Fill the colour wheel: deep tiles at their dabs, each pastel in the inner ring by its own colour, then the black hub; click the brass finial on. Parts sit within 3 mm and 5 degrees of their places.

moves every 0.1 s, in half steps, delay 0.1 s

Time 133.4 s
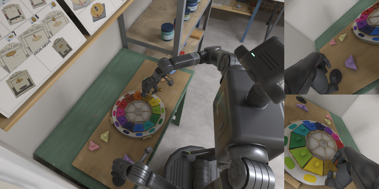C555 R495746419499600500408499461014t517526606i517567608m507543574r490540566l478539559e591705459 L464737308500600500587500451014t517473606i517432608m506456574r490460566l479461559e541735271

R560500595500590500500
R560502592501590499500
R561502594500590497500
R561502594500590497500
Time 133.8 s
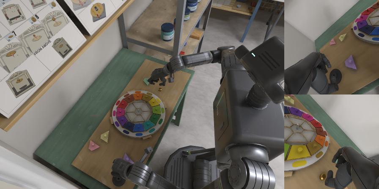C555 R509745440499600500404499528014t517526606i517567608m507543574r490540566l478539559e608705456 L465737308500600500587500451014t517473606i517432608m506456574r490460566l479461559e541735271

R561502597500590497500
R560502595500590497500
R563502595500592497500
R560506590500588497500
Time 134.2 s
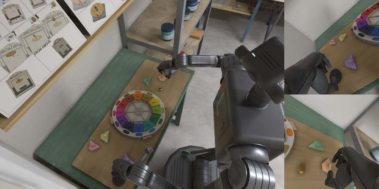C555 R519745457498600500431499572014t517526606i517567608m507543574r490540566l478539559e615712448 L465737308500600500587500451014t517473606i517432608m506456574r490460566l479461559e541735271

R553512580500578497500e482524481
R541522561499562496500
R528530540499542496500
R514534520500524497500
